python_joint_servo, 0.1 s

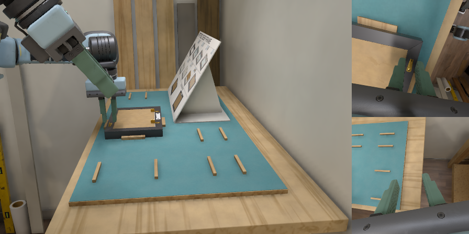R joints 137 64 -82 118 -89 81 41, 508 -269 278, 54 20 -82, 27 -96 -5, 42. L joints 105 41 -76 117 -94 100 -15, 438 169 66, 0 1 -100, -100 -1 0, 19. Torso joints 416. Base. Camera 581 -718 384, 6 94 -34, 100 -7 -2
right.servo_j([2.395, 1.117, -1.429, 2.051, -1.554, 1.411, 0.722])
right.gripper.move(0.042)
left.servo_j([1.826, 0.720, -1.322, 2.036, -1.649, 1.754, -0.269])
left.gripper.move(0.019)
torso.move(0.416)
base.move(0.000, 0.000, 0.000)

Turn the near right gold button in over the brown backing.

left.servo_j([1.804, 0.720, -1.334, 2.036, -1.671, 1.738, -0.281])
left.gripper.move(0.000)
